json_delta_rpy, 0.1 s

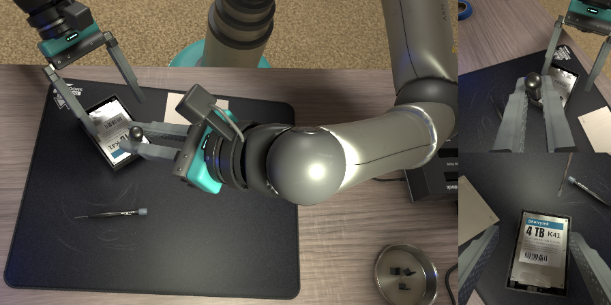R 422 45 67, 9 71 -70, 99 -12 0, 80. L 466 141 184, 21 -77 -61, -94 -33 10, 14. Camera 584 301 632, -38 -13 -92, -63 76 16

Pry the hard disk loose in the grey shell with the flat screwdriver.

{"right": {"position": {"x": 1.6, "y": -1.2, "z": -7.3}, "rotation": {"roll": 0.1, "pitch": -0.3, "yaw": -0.3}}, "left": {"position": {"x": 0.0, "y": -0.1, "z": 0.0}, "grip": 0.00}}
